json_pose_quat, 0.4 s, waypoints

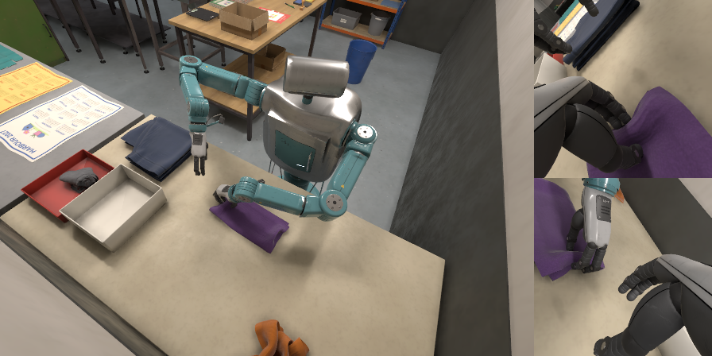R 484 -241 913, 3 2 -100, 85 53 4, 67, tips 15 6 124, 22 88 125, 4 88 126. L 523 -91 818, 0 1 -100, -1 100 1, 32, tips 15 -26 123, 21 -70 125, 4 -75 124. Base. Camera 923 282 1684, -55 -29 -79, -54 84 7
{"right": {"position": [0.484, -0.241, 0.913], "rotation": [0.007, 0.486, 0.874, 0.017], "gripper": 0.067, "thumb": [0.015, 0.006, 0.124], "index": [0.022, 0.088, 0.125], "middle": [0.004, 0.088, 0.126]}, "left": {"position": [0.523, -0.091, 0.818], "rotation": [0.001, 0.004, -1.000, -0.005], "gripper": 0.032, "thumb": [0.015, -0.026, 0.123], "index": [0.021, -0.070, 0.125], "middle": [0.004, -0.075, 0.124]}, "base": [0.000, 0.000, 0.000]}

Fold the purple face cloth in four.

{"right": {"rotation": [0.007, 0.487, 0.873, 0.017]}, "left": {"position": [0.523, -0.085, 0.814], "rotation": [-0.001, 0.002, -1.000, -0.008], "gripper": 0.000, "thumb": [0.016, -0.043, 0.119], "index": [0.021, -0.057, 0.122], "middle": [0.004, -0.065, 0.123]}, "base": [0.000, 0.000, -0.001]}
